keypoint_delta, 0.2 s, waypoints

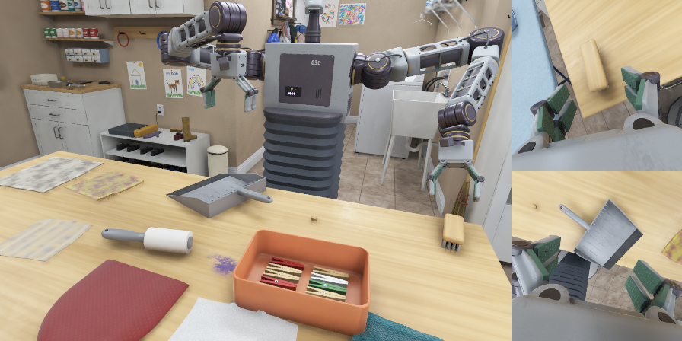R -72 180 894, 0 100 0, -93 0 37, 112. L 534 378 764, -18 78 -60, -84 19 51, 87. Camera 464, 0 38 93, 100 -1 0

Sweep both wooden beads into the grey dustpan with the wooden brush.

R500500499505500499497500503 L495524482516497490487503508
